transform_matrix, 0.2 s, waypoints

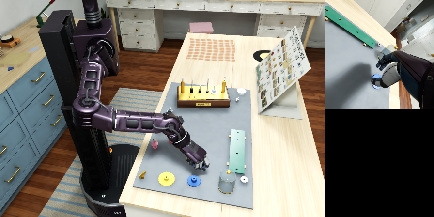R 426 -539 943, -1 1 -100, 88 -48 -1, 30, tips 13 18 104, 20 60 105, 6 61 106, -8 34 55, -18 32 50. Base. Camera 302 -1131 1704, 2 77 -64, 100 -6 -5
matrix: 0.481 0.877 -0.005 0.426 0.877 -0.481 0.009 -0.539 0.005 -0.009 -1.000 0.943; gripper: 0.030; thumb: 0.013 0.018 0.104; index: 0.020 0.060 0.105; middle: 0.006 0.061 0.106; ring: -0.008 0.034 0.055; little: -0.018 0.032 0.050
base: 0.000 0.000 0.000

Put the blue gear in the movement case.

matrix: 0.456 0.890 0.004 0.416 0.890 -0.456 -0.001 -0.568 0.001 0.004 -1.000 0.936; middle: 0.005 0.061 0.106; little: -0.017 0.032 0.050
